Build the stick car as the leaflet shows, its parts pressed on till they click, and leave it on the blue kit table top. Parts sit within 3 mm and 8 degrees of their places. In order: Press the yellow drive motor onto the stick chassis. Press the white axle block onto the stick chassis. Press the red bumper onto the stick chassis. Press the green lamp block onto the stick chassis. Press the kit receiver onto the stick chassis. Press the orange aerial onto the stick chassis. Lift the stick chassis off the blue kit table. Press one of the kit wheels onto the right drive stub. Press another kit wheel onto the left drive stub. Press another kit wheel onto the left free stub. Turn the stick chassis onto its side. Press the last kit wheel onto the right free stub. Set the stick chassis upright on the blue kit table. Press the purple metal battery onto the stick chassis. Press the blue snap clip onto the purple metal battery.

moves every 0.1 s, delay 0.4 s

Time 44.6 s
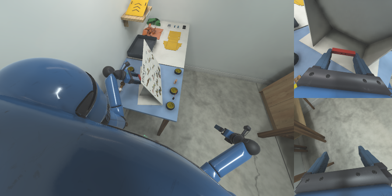C559 R638688293517583554586514451094e560653222 L484646378576558530536500407067e454651293

L499499500
R500495500e500495500 L499495500e500495501
R500487500e500487500 L500487500e500487500
R500480500e500481500 L500480500e500481501
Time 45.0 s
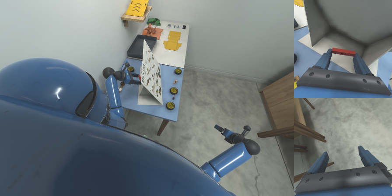C559 R638688293517583553586514451094e560653222 L484646377577557530537500407067e455651291

R500475500e501480500 L500476499e500479502
R500475500e501480501 L500475499e500479502
R501478500e501480500 L500478500e500479501
R500480500e500480500 L500480500e500480500
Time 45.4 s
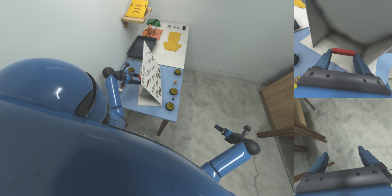C559 R638688293517583553586514451094e560654222 L484646378577557530537500407067e454652292

R500481500e500480500 L500481500e500480500
R500484500e499480500 L500484500e500480498
R500490500e499484499 L500490500e501484497
hold
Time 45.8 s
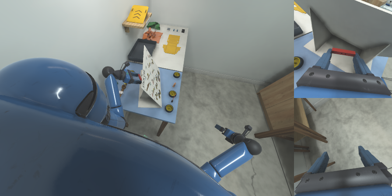C559 R639687293517583553586514451094e561654222 L484645377577557530537500407067e454652292

hold
L500500500
hold
hold
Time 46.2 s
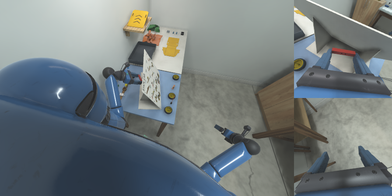C559 R639688293517583554586514451094e560653222 L484646378577557530536500407067e455652292

L496502499504505504500
L491507498509510509500
L486512497515515515500
L482516496519520520500
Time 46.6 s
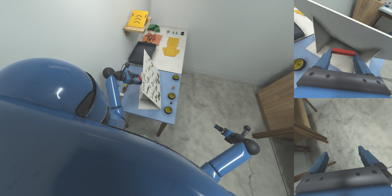C559 R638688293517583553586514451094e560653222 L484647377577557530537500407067e454651291

L479517495522524523500
L477518495524526524500
L476519495524527525500
L475520496523527525500
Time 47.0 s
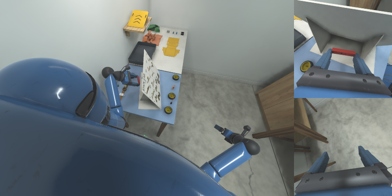C559 R638688293517583553586514451094e560653222 L479651376571565527517521404067e454651292

L474519496521529525500
L474520495519530525500
L473521495517531525500
L472520495515532526500
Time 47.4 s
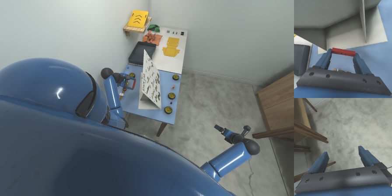C559 R638688293517583554586514451094e560653222 L469659374555579528467551421067e454651291

L471520494513532526500
L472520494511532526500
L475518495509529523500
L479514496508523519500
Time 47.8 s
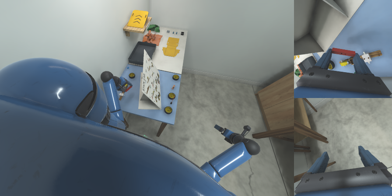C559 R638688293517583553586514451094e560653222 L456669372533589530415542469067e455652285

L485510497506517514500
L491506499504511509500
L495503499502506505500
L497502499501503503500
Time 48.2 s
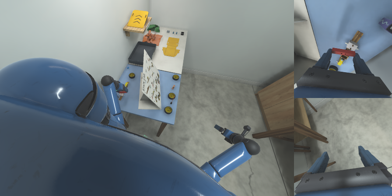C559 R638688293517583554586514451094e560653222 L445677370517593533402514510067e456653281

hold
L500500500501501500500
L500500500
hold
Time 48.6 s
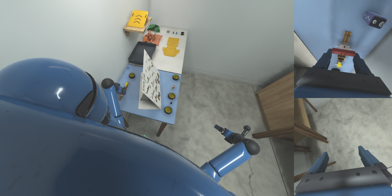C559 R638688293517583554586514451094e560653222 L442679369510593535403501525067e457653277

hold
hold
hold
L498500491
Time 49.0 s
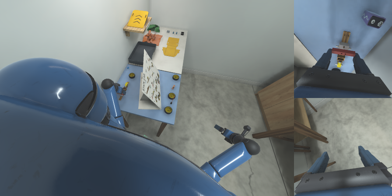C559 R638688293517583554586514451094e560653222 L441679369510593536403500526067e458653276

L495500483
L494501479500500501500
L495502480
L497505487
L499508494
R500500500 L500508499
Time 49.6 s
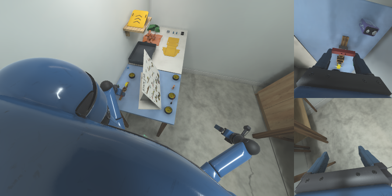C559 R638688293517583553586514451094e560653222 L440680364510593536403500526067e458653273

L500506500
L500505500
L500504499
L500502499
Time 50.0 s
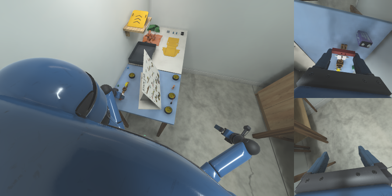C559 R638688293517583554586514451094e560653222 L439683359509593536403499526067e461653267

hold
hold
hold
hold
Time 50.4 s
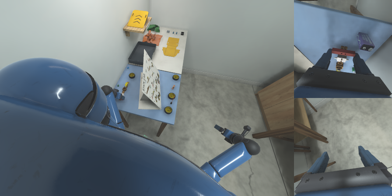C559 R638688293517583554586514451094e560653222 L439684359509593536403499526067e461653267

L500503500
L500505500
L500507500
L500510500
L500512500
L500515500
L500517500
